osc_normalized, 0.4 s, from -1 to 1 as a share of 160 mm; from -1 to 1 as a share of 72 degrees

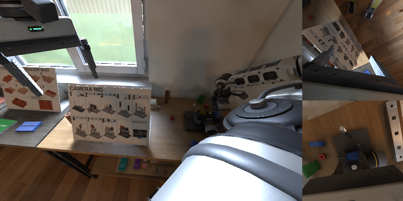R 153 -594 102, -20 -17 -97, -65 76 0, 33. L 402 -40 410, 0 0 -100, 0 100 0, 110. Base. Head -40 41. Camera 104 -54 537, 58 -48 -66, -64 -76 0

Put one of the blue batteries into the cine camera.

[0.001, 0.000, -0.004, 0.002, 0.000, -0.001, 0.09, 0.000, 0.000, 0.000, 0.000, 0.000, 0.000, -1.00, 0.000, 0.000, 0.000, 0.000, 0.000]
